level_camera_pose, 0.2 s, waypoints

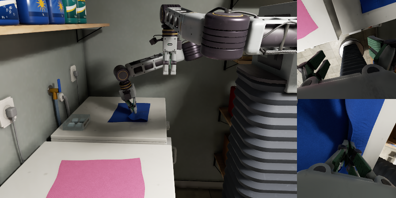R -84 471 1202, 25 95 19, 97 -25 -4, 2. L 87 201 957, 0 100 0, 6 0 100, 112. Camera 1358, 0 32 95, 100 0 0
R479618551525595519597475496002 L522550489500600500506500600112

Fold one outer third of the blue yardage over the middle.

R478617551525595519597475495042
